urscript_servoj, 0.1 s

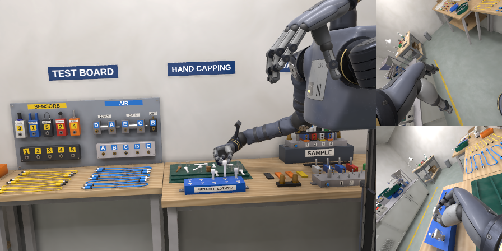R joints -21 41 22 72 125 -78 -28, 346 -412 106, -2 94 -34, 100 2 0, 6, tips 15 31 124, 16 61 125, 7 44 67, -10 42 59, -21 41 54. L joints 68 122 -30 139 112 -74 29, 291 366 485, 0 0 -100, -100 0 0, 96, tips 15 12 123, 21 -106 124, 4 -106 125, -13 -107 122, -28 -104 102. Torso joints 807. Base. Camera 519 995 505, -2 -99 -17, -100 2 -4
servoj([-0.3639, 0.7137, 0.3808, 1.2622, 2.1763, -1.3554, -0.4906]) # right
rq_move(238) # right
set_thumb([0.015, 0.031, 0.124]) # right
set_index([0.016, 0.061, 0.125]) # right
set_middle([0.007, 0.044, 0.067]) # right
set_ring([-0.010, 0.042, 0.059]) # right
set_little([-0.021, 0.041, 0.054]) # right
servoj([1.1867, 2.1284, -0.5167, 2.4249, 1.9603, -1.2829, 0.5102]) # left
rq_move(0) # left
set_thumb([0.015, 0.012, 0.123]) # left
set_index([0.021, -0.106, 0.124]) # left
set_middle([0.004, -0.106, 0.125]) # left
set_ring([-0.013, -0.107, 0.122]) # left
set_little([-0.028, -0.104, 0.102]) # left
set_torso([0.807])
set_base([0.000, 0.000, 0.0000])

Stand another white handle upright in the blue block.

servoj([-0.3442, 0.7138, 0.3681, 1.2373, 2.1683, -1.3663, -0.5123]) # right
rq_move(255) # right
set_thumb([0.016, 0.036, 0.123]) # right
set_index([0.016, 0.057, 0.124]) # right
servoj([1.1876, 2.1290, -0.5177, 2.4248, 1.9606, -1.2828, 0.5093]) # left
set_base([0.000, 0.000, -0.0001])
